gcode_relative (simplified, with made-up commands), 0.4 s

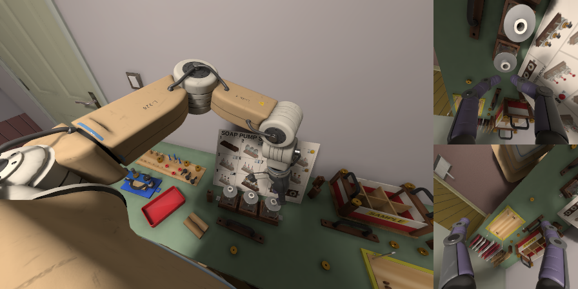R 283 -316 356, 0 0 -100, 50 87 0, 126, tips 0 -74 146, 0 74 147. L 419 40 158, 16 -19 -97, 77 64 0, 16, tips 0 16 146, 0 -16 147. Base. Head 38 42. Camera 90 49 625, 59 45 -67, 61 -79 0

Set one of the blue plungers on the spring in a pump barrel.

T2 G91 G1 X-4.6 Y57.5 Z49.0 A-0.3 B1.1 C6.8 S15.4
